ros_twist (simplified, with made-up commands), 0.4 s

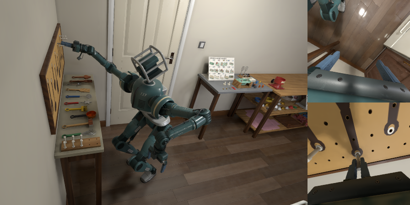R 447 -572 459, 91 -35 24, 36 93 -1, 11. L 317 471 58, 0 0 -100, 0 100 0, 110. Base. Camera 907 923 961, -61 -58 -54, -75 64 15

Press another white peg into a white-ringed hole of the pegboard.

right_twist: {linear: {x: 0.040, y: -0.016, z: -0.002}, angular: {x: 0.00, y: 0.00, z: 0.00}}
right_gripper: {position: 0.000}
left_twist: {linear: {x: 0.000, y: 0.000, z: 0.000}, angular: {x: 0.00, y: 0.00, z: 0.00}}
left_gripper: {position: 0.110}
cmd_vel: {linear: {x: -0.001, y: 0.000}, angular: {z: -0.002}}
